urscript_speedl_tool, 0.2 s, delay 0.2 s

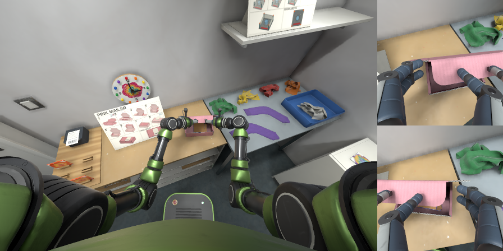R 165 710 522, -20 70 69, 97 7 21, 67, tips 0 -44 146, 12 40 147, -12 40 147. L 3 709 521, 17 70 70, 98 -6 -18, 66, tips 0 43 145, 12 -41 147, -12 -40 147. Base. Camera 1686, 0 83 55, 100 0 0

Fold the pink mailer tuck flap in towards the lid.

speedl(in_tool([0.002, 0.001, -0.001, -0.03, -0.01, 0.00]), a=5) # right
rq_move(129) # right
set_thumb([0.000, 0.000, 0.000]) # right
set_index([0.000, 0.000, 0.000]) # right
set_middle([0.000, 0.000, 0.000]) # right
speedl(in_tool([0.000, 0.000, 0.000, 0.00, 0.00, 0.00]), a=5) # left
rq_move(123) # left
set_thumb([0.000, 0.000, 0.000]) # left
set_index([0.000, 0.000, 0.000]) # left
set_middle([0.000, 0.000, 0.000]) # left
set_base([0.000, 0.000, 0.00])
